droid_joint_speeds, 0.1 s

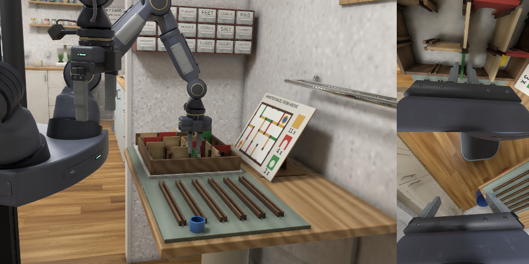R joints -14 -3 -4 118 -21 70 18, 321 -229 1124, 0 0 -100, 0 100 0, 110. L joints 24 34 -13 108 -20 28 -79, 376 417 876, 0 0 -100, 88 47 0, 19. Torso joints 586. Base. Camera 676 -943 1265, -20 95 -22, 98 22 4

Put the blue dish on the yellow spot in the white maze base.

[0.00, 0.00, 0.00, 0.00, 0.00, 0.00, 0.00, 0.00, -0.29, -0.24, -0.05, 0.12, -0.02, 0.19, 0.24, 0.49, -0.001, 0.000, 0.000, 0.00]
